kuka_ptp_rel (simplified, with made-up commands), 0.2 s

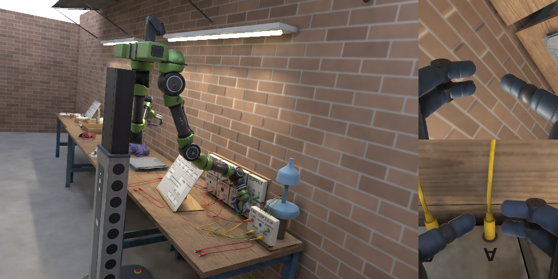R joints 8 17 56 -43 -63 -84, 568 -354 56, 11 0 -99, -9 100 -1, 25, tips 0 -21 130, 12 20 131, -12 20 131. L joints 59 -4 140 0 -105 -91, 360 504 419, 75 -1 -66, -48 69 -55, 24, tips 0 21 130, 12 -20 131, -12 -20 131. Torso joints 822. Base. Camera -603 -1693 808, 54 82 -19, 84 -52 13

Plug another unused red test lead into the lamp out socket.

R: PTP_REL {A1 -0.51, A2 -3.60, A3 6.87, A4 -0.05, A5 -0.57, A6 0.21}
R: GRIP(24.5)
L: PTP_REL {A1 -3.08, A2 -2.62, A3 -2.09, A4 -3.23, A5 2.87, A6 1.05}
L: GRIP(23.9)
